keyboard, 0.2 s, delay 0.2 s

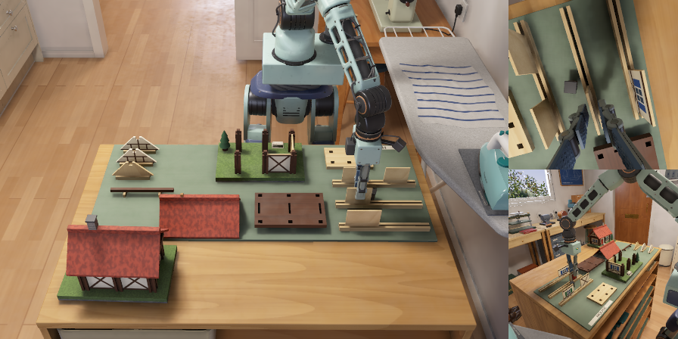R 284 995 1060, 2 100 -2, -2 -2 -100, 20. Base. Camera 1069, 0 66 75, 100 0 0

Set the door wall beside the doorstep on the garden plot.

> x20
